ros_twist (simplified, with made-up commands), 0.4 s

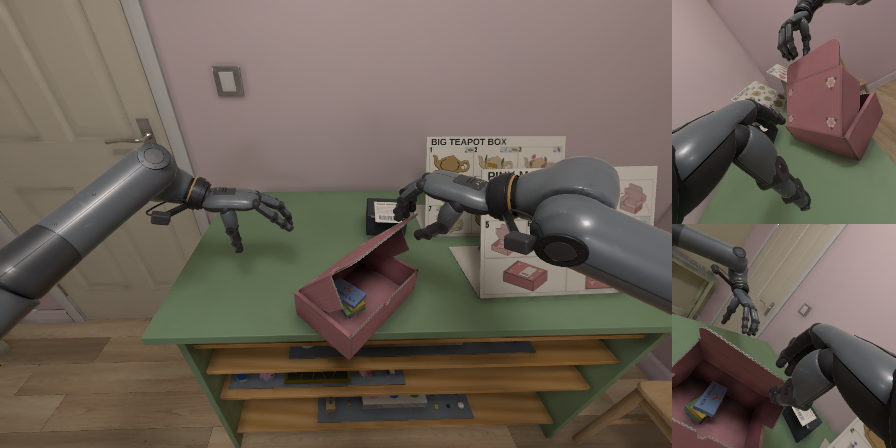R 536 -146 1050, 35 35 -87, 61 62 50, 27, tips 17 21 124, 25 66 125, 6 63 125, -14 65 121. L 618 140 964, 1 -38 -92, -21 90 -38, 96, tips 16 13 122, 29 -106 124, 6 -107 125, -18 -107 121. Base. Camera 138 -3 1321, 82 -2 -57, -3 -100 0

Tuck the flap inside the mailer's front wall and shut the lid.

right_twist: {linear: {x: 0.026, y: 0.027, z: -0.039}, angular: {x: 0.00, y: 0.00, z: 0.00}}
right_gripper: {position: 0.009}
right_thumb: {thumb_x: -0.001, thumb_y: 0.018, thumb_z: 0.000}
right_index: {index_x: -0.002, index_y: -0.019, index_z: 0.000}
right_middle: {middle_x: 0.000, middle_y: -0.019, middle_z: 0.000}
right_ring: {ring_x: 0.001, ring_y: -0.016, ring_z: 0.000}
left_twist: {linear: {x: 0.000, y: 0.000, z: 0.000}, angular: {x: 0.00, y: 0.00, z: 0.00}}
left_gripper: {position: 0.096}
left_thumb: {thumb_x: 0.000, thumb_y: 0.000, thumb_z: 0.000}
left_index: {index_x: 0.000, index_y: 0.000, index_z: 0.000}
left_middle: {middle_x: 0.000, middle_y: 0.000, middle_z: 0.000}
left_ring: {ring_x: 0.000, ring_y: 0.000, ring_z: 0.000}
cmd_vel: {linear: {x: 0.000, y: 0.000}, angular: {z: 0.000}}
